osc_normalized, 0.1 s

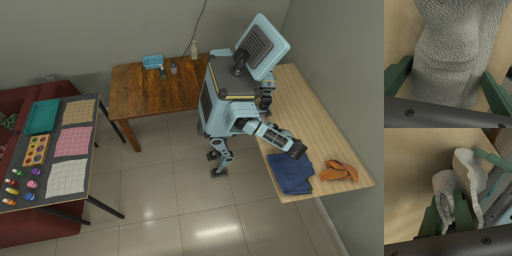R 339 -67 843, 0 84 -55, -65 42 63, 16. L 321 30 818, 1 -3 -100, -100 -1 -1, 97. Base. Camera -348 -890 2207, 5 55 -83, 99 -15 -4

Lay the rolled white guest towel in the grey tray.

[0.000, 0.000, 0.000, 0.000, 0.000, 0.000, 0.81, 0.000, 0.000, 0.000, 0.000, 0.000, 0.000, -0.53, 0.000, 0.000, 0.000]
